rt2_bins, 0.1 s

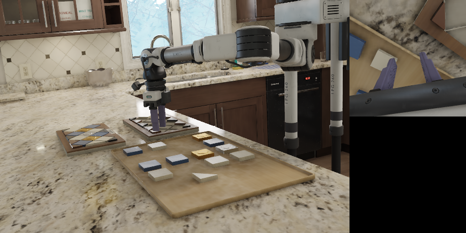R 689 -178 63, 0 0 -100, -77 -64 0, 45. Base. Camera 1201 925 348, -45 -87 -21, -88 48 -9

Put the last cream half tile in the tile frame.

0 132 147 129 128 128 128 150 128 128 128
